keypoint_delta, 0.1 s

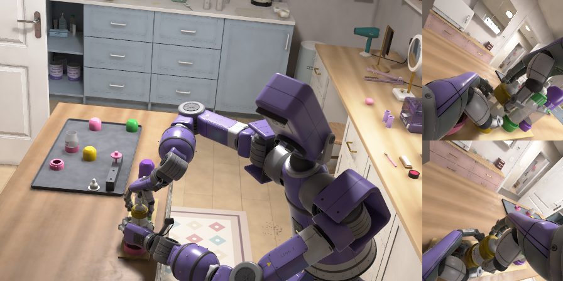R -127 1051 1507, 0 100 0, -88 0 48, 55, tips 14 10 124, 24 79 125, 6 81 125, -10 41 57. L -126 1098 1502, 1 31 95, 100 0 -1, 49, tips 15 -15 124, 24 -79 125, 6 -79 125, -10 -42 56. Base. Camera 1155, 5 46 89, 99 -10 0

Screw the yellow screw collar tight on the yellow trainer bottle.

R500500500513500536486500467t500500500i500503500m500501500r500499502 L500500500485500501515500501t503464490i498519496m499518495r500500500 B500500500
